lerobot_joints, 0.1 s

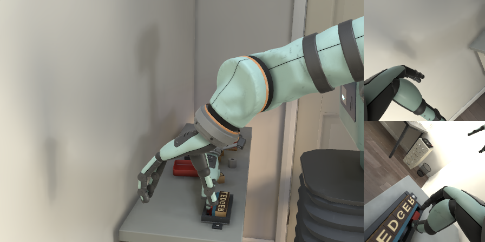R joints 61 22 -64 93 85 -67 2, 400 93 41, 2 0 -100, 1 100 0, 15, tips 13 19 104, 13 59 105, 6 36 61. L joints 44 123 -53 122 104 -37 36, 401 450 233, 0 0 -100, -100 0 0, 81, tips 13 10 103, 18 -89 104, 3 -90 105. Torso joints 269. Base. Camera 291 988 513, 19 -94 -28, -98 -20 0
{"right_j1.pos": 60.5, "right_j2.pos": 22.0, "right_j3.pos": -64.1, "right_j4.pos": 93.0, "right_j5.pos": 85.3, "right_j6.pos": -67.5, "right_j7.pos": 2.1, "right_grip.pos": 19, "right_thumb_x.pos": 12.8, "right_thumb_y.pos": 19.4, "right_thumb_z.pos": 104.4, "right_index_x.pos": 12.9, "right_index_y.pos": 58.7, "right_index_z.pos": 105.5, "right_middle_x.pos": 5.6, "right_middle_y.pos": 36.2, "right_middle_z.pos": 61.1, "left_j1.pos": 44.5, "left_j2.pos": 123.4, "left_j3.pos": -53.3, "left_j4.pos": 122.0, "left_j5.pos": 103.8, "left_j6.pos": -37.4, "left_j7.pos": 36.5, "left_grip.pos": 100, "left_thumb_x.pos": 12.7, "left_thumb_y.pos": 10.3, "left_thumb_z.pos": 103.3, "left_index_x.pos": 17.8, "left_index_y.pos": -89.0, "left_index_z.pos": 104.3, "left_middle_x.pos": 3.4, "left_middle_y.pos": -89.5, "left_middle_z.pos": 105.2, "t1.pos": 268.9, "forward.pos": 0.0, "left.pos": 0.0, "turn_left.pos": 0.0}

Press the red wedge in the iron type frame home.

{"right_j1.pos": 63.3, "right_j2.pos": 21.9, "right_j3.pos": -65.4, "right_j4.pos": 93.0, "right_j5.pos": 87.3, "right_j6.pos": -71.2, "right_j7.pos": 5.8, "right_grip.pos": 19, "right_thumb_x.pos": 12.7, "right_thumb_y.pos": 18.9, "right_thumb_z.pos": 104.4, "right_index_x.pos": 12.9, "right_index_y.pos": 58.4, "right_index_z.pos": 105.4, "right_middle_x.pos": 5.6, "right_middle_y.pos": 36.4, "right_middle_z.pos": 61.9, "left_j1.pos": 44.5, "left_j2.pos": 123.4, "left_j3.pos": -53.3, "left_j4.pos": 121.9, "left_j5.pos": 103.9, "left_j6.pos": -37.3, "left_j7.pos": 36.4, "left_grip.pos": 100, "left_thumb_x.pos": 12.7, "left_thumb_y.pos": 10.3, "left_thumb_z.pos": 103.3, "left_index_x.pos": 17.8, "left_index_y.pos": -89.0, "left_index_z.pos": 104.3, "left_middle_x.pos": 3.4, "left_middle_y.pos": -89.5, "left_middle_z.pos": 105.2, "t1.pos": 268.9, "forward.pos": -0.1, "left.pos": 0.1, "turn_left.pos": 0.0}
